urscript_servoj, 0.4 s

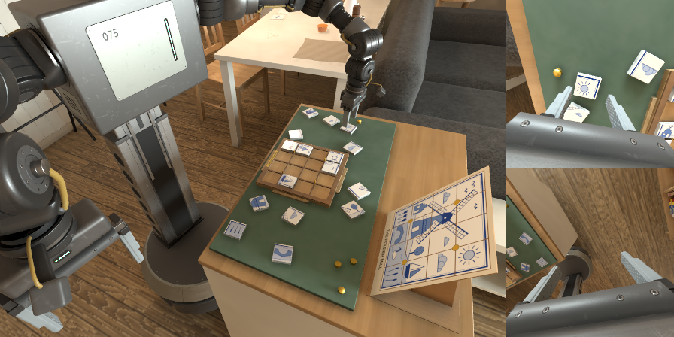R joints 131 43 -129 107 -72 25 148, 498 -358 353, 0 0 -100, 0 -100 0, 110. L joints 77 71 -105 84 -62 -1 -73, 424 582 66, 0 -1 -100, 5 -100 1, 62. Torso joints 760. Base. Camera 788 -327 724, -51 51 -70, 75 66 -7
servoj([2.2839, 0.7489, -2.2564, 1.8756, -1.2651, 0.4292, 2.5882]) # right
rq_move(0) # right
servoj([1.3387, 1.2308, -1.8350, 1.4702, -1.0806, -0.0250, -1.2796]) # left
rq_move(111) # left
set_torso([0.760])
set_base([0.000, 0.000, 0.0000])

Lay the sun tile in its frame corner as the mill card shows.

servoj([1.3349, 1.2236, -1.8385, 1.4457, -1.0760, -0.0232, -1.3028]) # left
set_base([0.000, 0.000, -0.0004])
